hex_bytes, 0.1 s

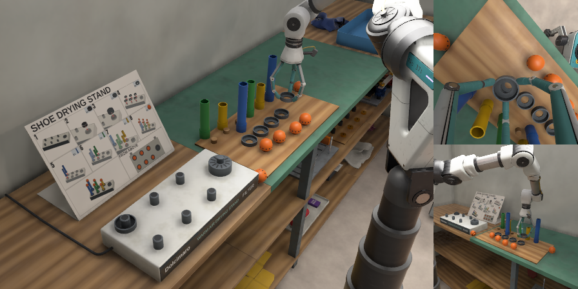R 275 833 1476, 0 100 0, -37 0 -93, 52, tips 0 -32 199, 28 16 199, -29 17 199. Base. Camera 1742, 1 58 81, 100 -1 0

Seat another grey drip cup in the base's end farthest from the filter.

7C591A7A48047FE791C8B800800800800800800800800800800800800
